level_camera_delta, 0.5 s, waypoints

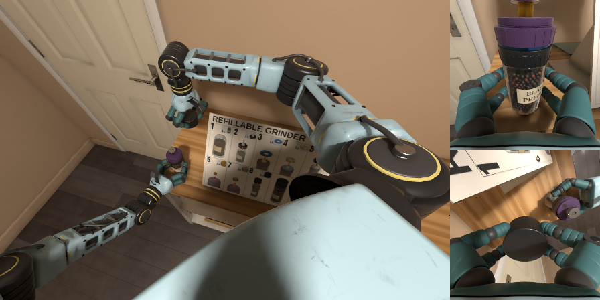R -122 463 423, 0 100 1, -71 1 -71, 37, tips 19 -27 112, 19 27 114, -19 29 114, -19 -29 114. L -189 626 336, 44 17 88, 89 0 -45, 49, tips 19 32 131, 19 -33 131, -19 -34 131, -19 33 131. Base. Head -35 57. Camera 1555, 0 84 54, 100 0 0

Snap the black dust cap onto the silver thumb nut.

R434536418499486500485t500517492i500472481m500469477r500530479 L500501500500500500485t500468489i498550474m498551474r498450471 B500500500 E501500
